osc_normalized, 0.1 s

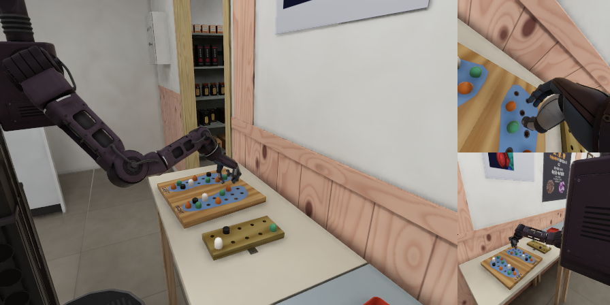R 568 -227 80, 0 0 -100, 94 -35 0, 27, tips 13 20 104, 20 59 105, 5 59 105, -9 35 53, -18 33 47. Camera 100 -945 491, 52 79 -33, 83 -55 -2

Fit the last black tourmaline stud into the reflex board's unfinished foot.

[-0.076, -0.107, -0.001, 0.000, -0.001, 0.043, 0.34, 0.000, 0.000, 0.000, 0.000, 0.000, 0.000, 0.000, 0.000, 0.000, 0.000, 0.000, 0.000, 0.000, 0.000, 0.000]
